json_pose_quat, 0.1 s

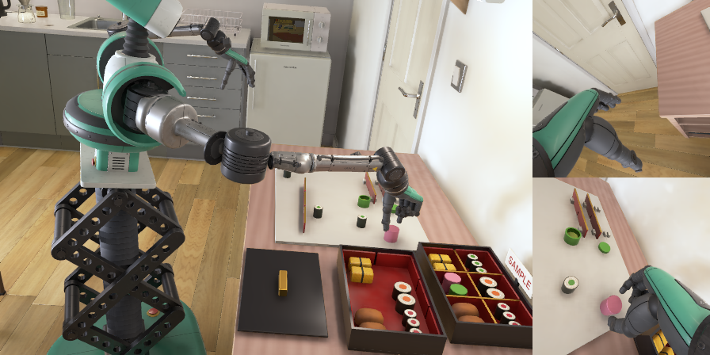R 628 -427 63, 0 0 -100, 90 43 0, 29, tips 15 17 124, 15 77 126, 6 44 74, -10 40 66, -21 39 59. L 423 338 212, 0 0 -100, -98 -18 0, 96, tips 15 12 123, 21 -106 124, 4 -106 125, -13 -107 122, -28 -104 102. Base. Camera -73 -1354 689, 32 85 -43, 95 -32 7
{"right": {"position": [0.628, -0.427, 0.063], "rotation": [0.001, -0.535, -0.845, -0.002], "gripper": 0.029, "thumb": [0.015, 0.017, 0.124], "index": [0.015, 0.077, 0.126], "middle": [0.006, 0.044, 0.074], "ring": [-0.010, 0.040, 0.066], "little": [-0.021, 0.039, 0.059]}, "left": {"position": [0.423, 0.338, 0.212], "rotation": [0.003, -0.767, 0.641, 0.000], "gripper": 0.096, "thumb": [0.015, 0.012, 0.123], "index": [0.021, -0.106, 0.124], "middle": [0.004, -0.106, 0.125], "ring": [-0.013, -0.107, 0.122], "little": [-0.028, -0.104, 0.102]}, "base": [0.000, 0.000, 0.000]}

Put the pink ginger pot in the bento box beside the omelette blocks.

{"right": {"position": [0.629, -0.427, 0.060]}, "left": {"position": [0.423, 0.338, 0.211]}}
